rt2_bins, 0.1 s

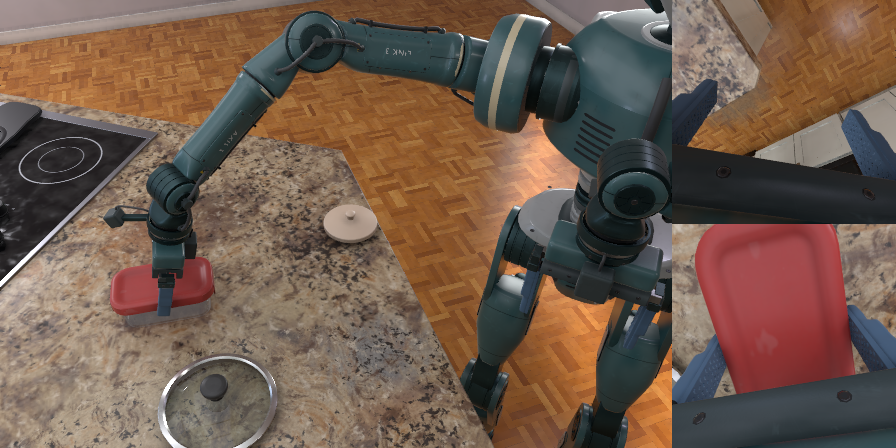R 470 -644 57, 16 -20 -97, -77 -64 1, 98. L 414 -14 251, 0 0 -100, 0 100 0, 110. Camera 954 -50 821, -66 -35 -67, -46 89 -2

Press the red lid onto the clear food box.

0 128 128 128 128 128 128 58 128 128 128 128 128 128 0
